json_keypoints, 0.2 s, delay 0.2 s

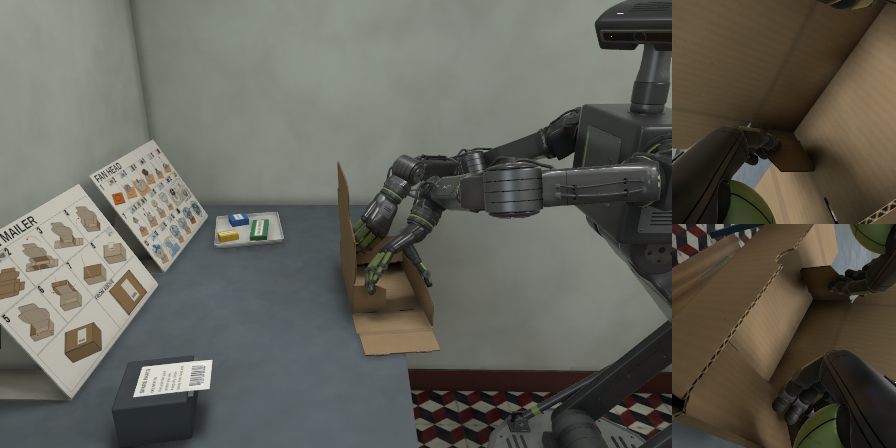R 608 -112 73, 61 -27 -75, 12 96 -25, 33, tips 13 14 125, 21 65 125, 4 61 124, -12 58 122, -27 60 109. L 523 91 59, -11 43 -90, -98 -19 3, 96, tips 15 18 119, 23 -112 121, 3 -113 122, -13 -113 118, -28 -110 99. Base. Camera 610 1115 605, 5 -93 -36, -100 -4 -2
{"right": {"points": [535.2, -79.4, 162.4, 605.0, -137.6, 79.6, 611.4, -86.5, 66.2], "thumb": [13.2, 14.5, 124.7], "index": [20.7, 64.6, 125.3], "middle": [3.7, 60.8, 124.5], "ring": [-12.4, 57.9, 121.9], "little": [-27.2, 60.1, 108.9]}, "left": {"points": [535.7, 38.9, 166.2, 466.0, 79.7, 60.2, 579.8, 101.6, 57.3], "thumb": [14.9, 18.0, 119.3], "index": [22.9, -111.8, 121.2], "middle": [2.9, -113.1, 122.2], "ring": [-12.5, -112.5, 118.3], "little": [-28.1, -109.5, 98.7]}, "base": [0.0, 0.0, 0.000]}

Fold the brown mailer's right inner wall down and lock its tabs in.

{"right": {"points": [532.6, -104.7, 163.1, 605.7, -133.4, 70.6, 606.0, -97.7, 66.7], "thumb": [15.2, 28.4, 122.7], "index": [20.5, 59.6, 124.2], "middle": [3.7, 61.8, 124.5], "ring": [-12.4, 57.8, 121.9], "little": [-27.3, 60.0, 108.9]}, "left": {"points": [537.6, 38.1, 160.2, 465.2, 79.6, 56.3, 579.1, 100.7, 50.1], "thumb": [14.9, 17.9, 119.3], "index": [12.9, -108.7, 120.7], "middle": [14.9, -107.1, 123.2], "ring": [-12.4, -112.7, 117.8], "little": [-28.6, -111.1, 97.4]}, "base": [0.1, -0.1, 0.000]}
